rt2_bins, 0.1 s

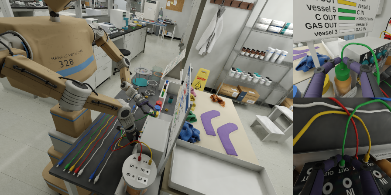R 505 -51 50, 24 26 -94, -3 96 26, 2, tips 0 -9 146, 0 10 147. L 552 107 165, 87 -46 -16, -47 -88 0, 2, tips 0 9 146, 0 -9 147. Base. Camera 625 -572 752, -16 81 -57, 94 30 16

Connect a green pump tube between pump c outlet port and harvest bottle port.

0 130 128 128 128 128 128 255 128 128 128 128 128 128 128 128 126 128 128 128 254 128 128 128 128 128 128 128 128 128
